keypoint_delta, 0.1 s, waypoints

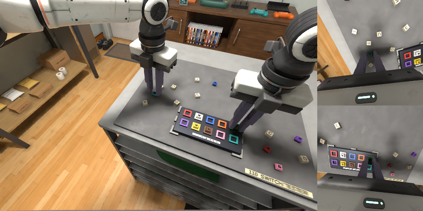R 226 359 210, 0 100 0, 93 0 -37, 15. L -15 371 362, 0 100 0, 85 0 -53, 25. Base. Head 0 52. Camera 412, 0 79 62, 100 0 0

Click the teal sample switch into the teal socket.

R500519500510499497491499504 L500509500501500501501500501 B500500500 E497499
